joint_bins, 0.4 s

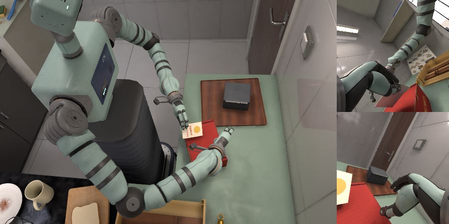R joints 44 44 -53 84 116 -35 -24, 513 -76 925, -3 51 -86, 64 67 37, 49, tips 11 7 104, 18 69 105, 4 69 105. L joints 23 36 -59 113 -28 -7 77, 355 -51 946, 27 -72 -63, -43 50 -75, 5, tips 12 -31 104, 18 -47 106, 4 -49 105. Torso joints 327. Base. Camera 472 -558 1873, -17 52 -84, 98 13 -12

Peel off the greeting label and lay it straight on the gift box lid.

133 138 133 124 150 115 120 147 129 129 128 128 128 128 128 128 128 120 100 151 97 110 165 113 0 128 126 128 128 131 127 128 132 128 129 128 128 128
